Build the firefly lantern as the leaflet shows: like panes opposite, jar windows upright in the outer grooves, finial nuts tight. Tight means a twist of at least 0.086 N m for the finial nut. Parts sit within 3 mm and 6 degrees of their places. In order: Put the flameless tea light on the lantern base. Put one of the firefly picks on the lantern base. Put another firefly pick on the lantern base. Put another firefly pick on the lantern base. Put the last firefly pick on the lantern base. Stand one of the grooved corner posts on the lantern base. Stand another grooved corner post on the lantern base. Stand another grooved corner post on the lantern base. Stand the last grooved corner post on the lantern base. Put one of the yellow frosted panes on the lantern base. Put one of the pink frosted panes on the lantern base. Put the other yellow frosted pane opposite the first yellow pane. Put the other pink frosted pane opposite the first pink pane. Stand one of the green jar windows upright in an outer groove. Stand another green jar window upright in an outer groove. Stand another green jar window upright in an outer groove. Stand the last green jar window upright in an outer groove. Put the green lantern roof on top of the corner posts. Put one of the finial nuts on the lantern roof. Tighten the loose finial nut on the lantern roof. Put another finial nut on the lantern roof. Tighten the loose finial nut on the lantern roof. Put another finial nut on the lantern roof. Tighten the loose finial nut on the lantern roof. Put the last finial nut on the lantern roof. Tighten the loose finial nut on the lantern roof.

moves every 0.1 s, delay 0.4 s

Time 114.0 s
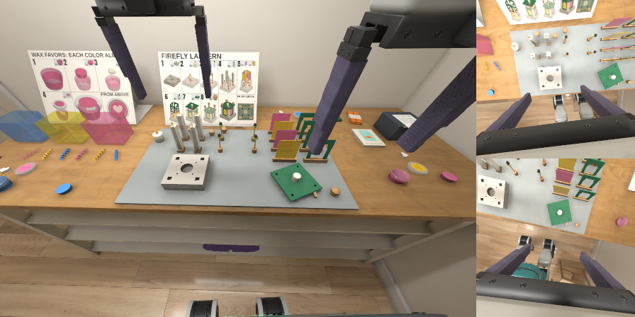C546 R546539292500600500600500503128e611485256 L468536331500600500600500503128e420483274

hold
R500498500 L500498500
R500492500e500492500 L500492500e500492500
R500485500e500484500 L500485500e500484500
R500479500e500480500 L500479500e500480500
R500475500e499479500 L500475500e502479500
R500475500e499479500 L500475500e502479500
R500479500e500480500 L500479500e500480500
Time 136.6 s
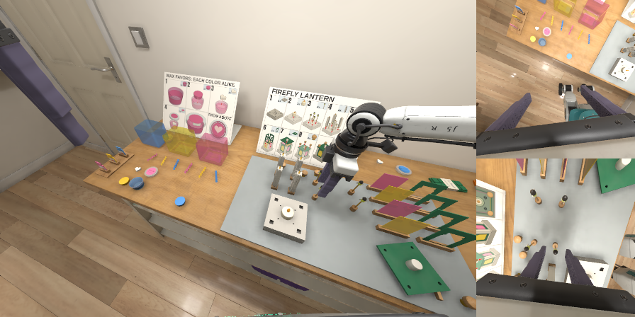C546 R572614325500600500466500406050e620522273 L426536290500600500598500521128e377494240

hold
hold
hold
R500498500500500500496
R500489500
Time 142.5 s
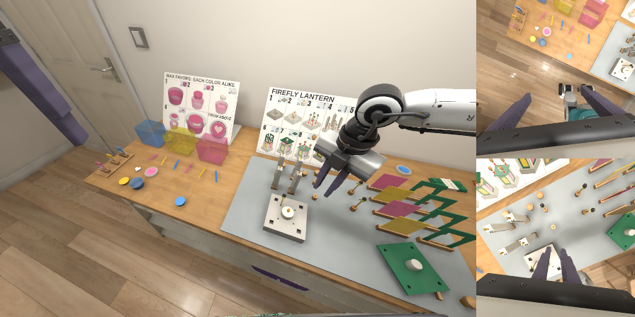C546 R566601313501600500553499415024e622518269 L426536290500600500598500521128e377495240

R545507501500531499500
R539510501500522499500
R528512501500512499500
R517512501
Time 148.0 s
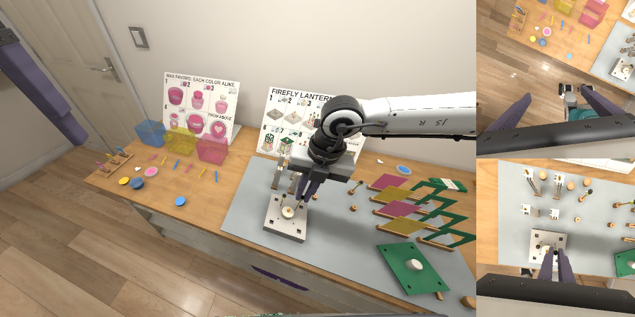C546 R548604309502600498594497465011e613519280 L426536290500600500598500521128e377494240

R500506500
R500505500
R500505500
R500505500
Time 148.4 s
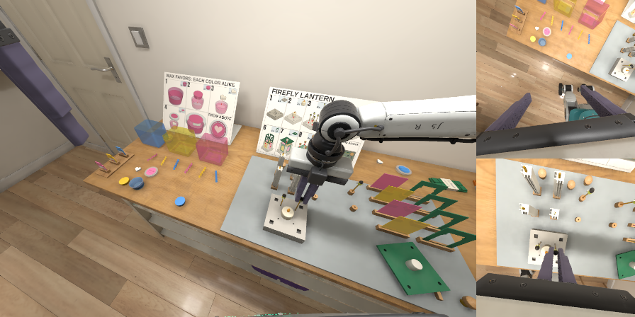C546 R548607309502600498594497465011e613520280 L426536290500600500598500521128e377495240

hold
R500501500
hold
hold
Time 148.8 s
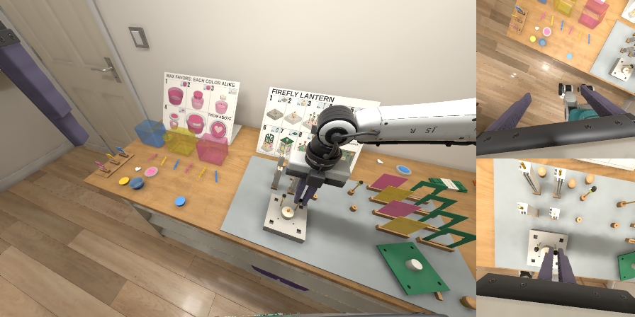C546 R548609309502600497594497465011e612520281 L426536290500600500598500521128e377495240

R500500500500500501513
hold
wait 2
R500497500
R501485500
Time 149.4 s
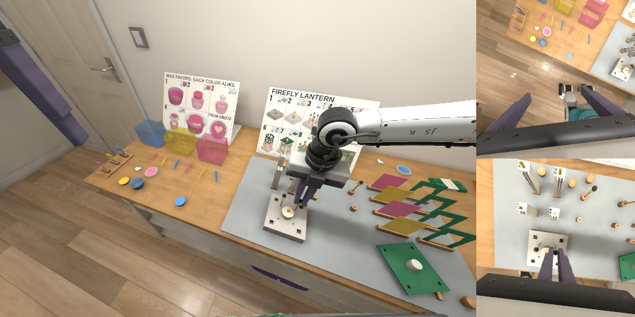C546 R548610309502600498594498465015e612521281 L426536290500600500598500521128e377495240

R504474504500504500500
R515478517500517500500
R526487529500530500500
R527495529500538500500e506498493
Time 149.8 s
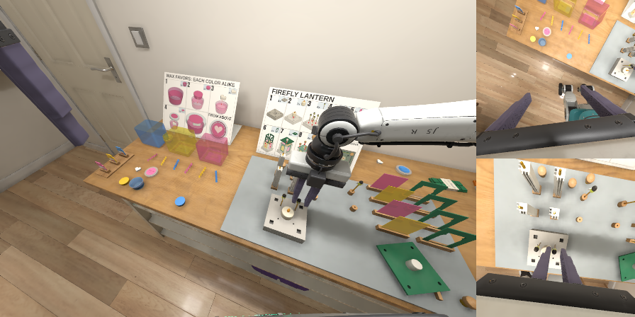C546 R548608309502600497594498465024e613521280 L426536290500600500598500521128e377495240

R524500526501542500500e503498496
R521502524501543499500e502500498
R521503523501542499500e501501499
R522504524501542499500e501503500
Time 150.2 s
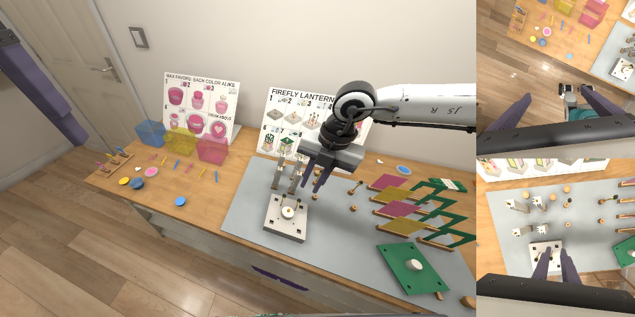C546 R556600318500600497578498437024e615519277 L426536290500600500598500521128e377495240

R523504525501542500500e500502501
R523507526502539500500
R522509525502532499500
R517513519501520499500
